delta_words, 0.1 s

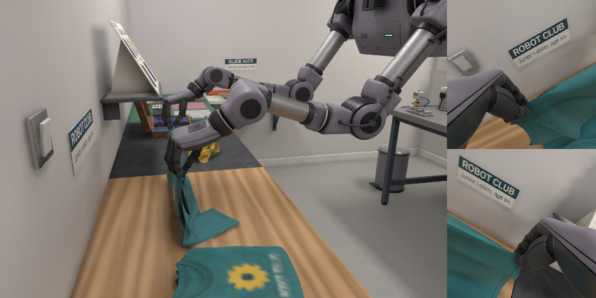R -185 294 1192, -22 95 -22, -95 -26 -18, 0, tips 14 37 124, 21 52 126, 5 52 126, -11 47 122, -28 49 109. L -106 293 773, -29 95 14, 95 26 17, 1, tips 15 -35 125, 21 -52 126, 5 -52 126, -11 -48 122, -28 -49 109. Base. Camera 501, 0 31 95, 100 1 0

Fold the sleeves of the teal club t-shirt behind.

R left 4 down 8 near 1 tipaway 0t504531484i499481491m500489494r500501500 L left 6 down 7 near 1 tipaway 0 close 1t504464483i498520491m500511494r501501500 B500500500
